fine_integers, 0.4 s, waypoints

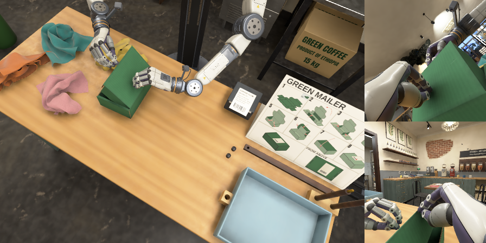R 527 -284 177, 60 58 -55, 78 -27 57, 0, tips 14 50 121, 23 51 126, 4 50 124, -12 51 122, -27 53 109. L 559 -200 120, 9 -87 -48, 8 48 -87, 0, tips 13 -41 124, 21 -48 124, 4 -52 125, -12 -51 122, -27 -53 109. Base. Camera 1080 -24 884, -43 2 -90, -10 99 7
52666,-28376,17664,-20045,-18940,-14862,0,1415,4977,12118,2288,5085,12550,364,4992,12437,-1236,5060,12153,-2735,5313,10889,55929,-19974,11978,268,26015,-15402,0,1264,-4142,12366,2117,-4792,12444,394,-5151,12507,-1248,-5107,12184,-2703,-5283,10898,0,0,0

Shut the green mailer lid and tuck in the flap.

52368,-29238,13500,-19932,-17292,-15016,58,1878,7392,10707,1893,3147,11590,467,4161,11993,-1237,5130,12154,-2740,5366,10888,55295,-21903,10951,568,27034,-12442,65,1745,-6740,11188,2034,-3863,11991,441,-4519,12209,-1249,-5101,12185,-2709,-5277,10899,17,-10,9
